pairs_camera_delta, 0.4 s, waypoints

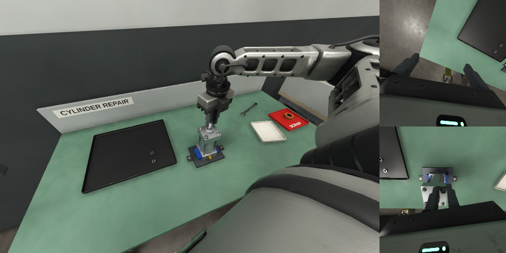R 81 -18 468, 0 71 70, 83 -40 40, 20. L -409 104 212, 0 71 71, 84 -38 39, 110. Base. Head -33 45. Camera 476, 0 -71 -71

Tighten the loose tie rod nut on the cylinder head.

R: position x=+2 y=-1 z=+1 rotation rx=+0.0 ry=+24.2 rz=+24.1 grip=-20 | base forward=+0 left=+0 turn_left=+0.0 | head pan=+0.1 tilt=+0.0
